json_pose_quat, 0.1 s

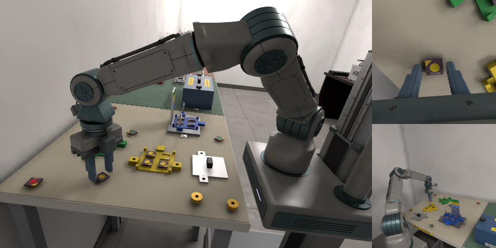R 617 211 25, 1 0 -100, -50 -87 0, 38. Camera 402 645 393, 2 -90 -43, -99 -7 10
{"arm": {"position": [0.617, 0.211, 0.025], "rotation": [0.000, -0.967, 0.256, -0.003], "gripper": 0.038}}

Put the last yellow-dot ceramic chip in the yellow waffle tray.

{"arm": {"position": [0.617, 0.211, 0.017], "gripper": 0.023}}
